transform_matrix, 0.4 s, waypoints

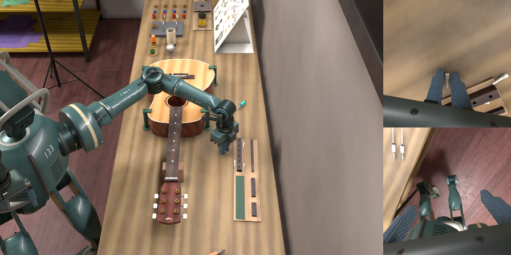R 324 -140 1132, 0 0 -100, 0 -100 0, 110. L 321 649 812, -1 1 -100, -6 100 1, 14. Base. Camera 1193 -247 2132, -55 46 -69, 66 75 -2
right matrix: 1.000 0.000 0.001 0.324 0.000 -1.000 0.002 -0.140 0.001 -0.002 -1.000 1.132; gripper: 0.110
left matrix: -0.998 -0.059 -0.007 0.321 -0.059 0.998 0.006 0.649 0.007 0.006 -1.000 0.812; gripper: 0.014
base: 0.000 0.000 0.000

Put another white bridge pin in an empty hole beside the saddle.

right matrix: 1.000 0.000 0.000 0.324 0.000 -1.000 0.002 -0.140 0.000 -0.002 -1.000 1.132
left matrix: -0.998 -0.058 -0.007 0.321 -0.058 0.998 0.006 0.649 0.007 0.006 -1.000 0.812; gripper: 0.000
